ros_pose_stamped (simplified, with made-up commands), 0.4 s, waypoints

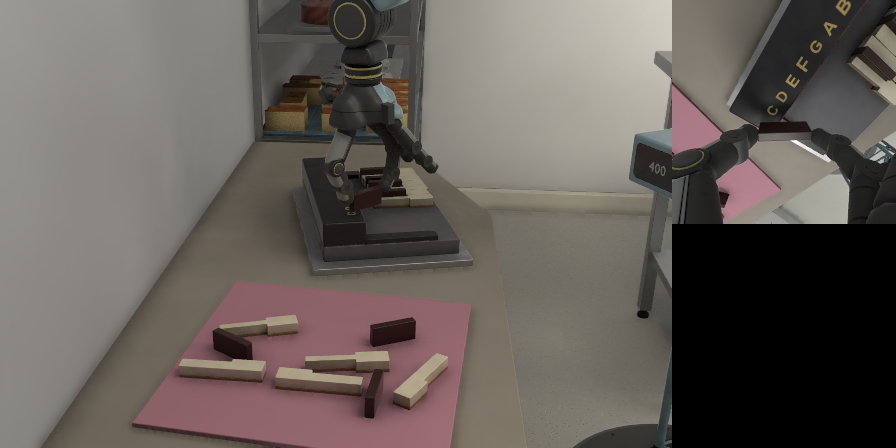R 564 -297 133, -4 -1 -100, -96 -27 4, 61, tips 0 -42 175, 30 126 155, 0 42 179, -30 123 159. Base. Camera 1117 880 610, -36 -85 -39, -92 39 0
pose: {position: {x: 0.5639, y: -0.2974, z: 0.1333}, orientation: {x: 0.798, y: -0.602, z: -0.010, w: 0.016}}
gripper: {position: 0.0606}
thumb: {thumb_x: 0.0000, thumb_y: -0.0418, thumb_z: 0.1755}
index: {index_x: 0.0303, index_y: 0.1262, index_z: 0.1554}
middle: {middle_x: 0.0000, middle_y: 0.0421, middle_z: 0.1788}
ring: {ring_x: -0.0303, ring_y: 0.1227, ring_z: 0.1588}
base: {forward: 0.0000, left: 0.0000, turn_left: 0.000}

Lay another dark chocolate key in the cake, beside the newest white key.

pose: {position: {x: 0.4840, y: -0.3728, z: 0.1205}, orientation: {x: 0.631, y: -0.775, z: -0.016, w: 0.017}}
gripper: {position: 0.0462}
thumb: {thumb_x: 0.0000, thumb_y: -0.0380, thumb_z: 0.1751}
index: {index_x: 0.0303, index_y: 0.1267, index_z: 0.1549}
middle: {middle_x: 0.0000, middle_y: 0.0372, middle_z: 0.1782}
ring: {ring_x: -0.0303, ring_y: 0.1247, ring_z: 0.1576}
base: {forward: 0.0000, left: 0.0000, turn_left: -0.001}
